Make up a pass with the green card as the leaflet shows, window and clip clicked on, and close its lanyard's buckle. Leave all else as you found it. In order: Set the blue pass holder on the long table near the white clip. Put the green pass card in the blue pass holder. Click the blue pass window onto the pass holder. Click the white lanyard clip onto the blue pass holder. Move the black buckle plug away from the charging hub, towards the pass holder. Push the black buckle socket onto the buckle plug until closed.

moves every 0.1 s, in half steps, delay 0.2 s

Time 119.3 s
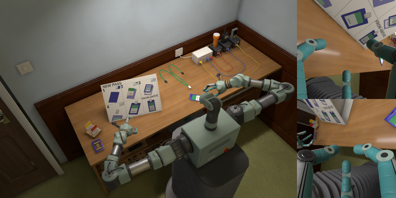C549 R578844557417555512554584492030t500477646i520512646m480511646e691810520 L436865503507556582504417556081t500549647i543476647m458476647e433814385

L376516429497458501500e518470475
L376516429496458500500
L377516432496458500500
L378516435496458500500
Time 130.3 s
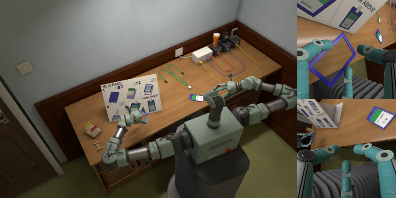C549 R600844557420555525552584484030t500477646i520512646m480511646e703810505 L467862528540563567534422553055t500530645i536484647m465484647e427822417

B500480424
B501482429
B501484436
B501487447
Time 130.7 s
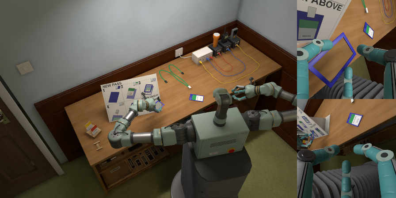C549 R634844550428554543547584472030t500477646i520512646m480511646e723810471 L498862554554563555546423543055t500530645i536484647m465484647e433822459

B501490460
B500494475
B500497489
hold
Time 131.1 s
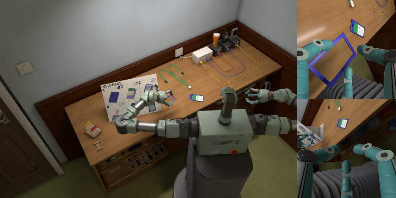C549 R650844543433554551543584467030t500477646i520512646m480511646e728810457 L515862563560563548551423538055t500530645i536484647m465484647e439822475

hold
hold
hold
hold
